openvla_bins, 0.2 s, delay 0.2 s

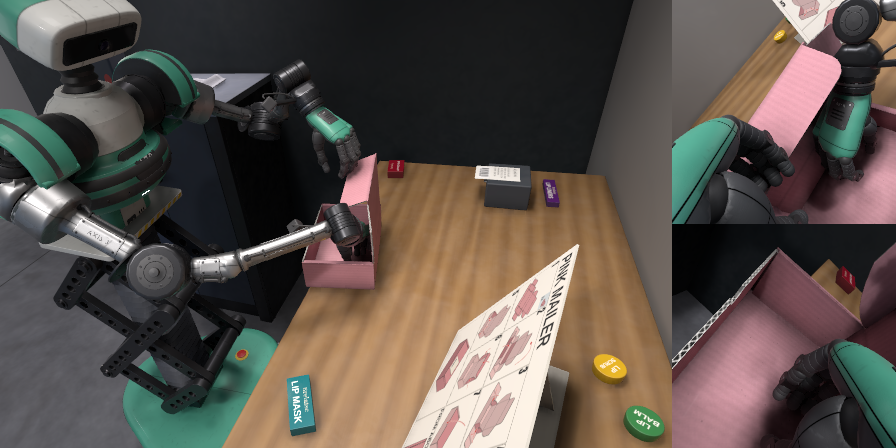R 35 81 986, 12 76 64, 15 -65 75, 31, tips 15 24 124, 21 70 125, 4 70 126, -12 70 122, -27 72 109. L -3 -125 953, 9 82 57, -80 -28 53, 30, tips 15 -24 124, 21 -70 125, 4 -69 125, -12 -69 122, -27 -71 109. Base. Camera 649, -9 -82 -57

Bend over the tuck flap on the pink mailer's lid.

121 125 126 130 129 131 95 128 128 128 128 128 128 128 128 128 128 128 128 128 128 128 114 112 125 128 129 128 59 128 126 128 128 128 128 128 127 128 128 128 128 128 128 128 128 128 128
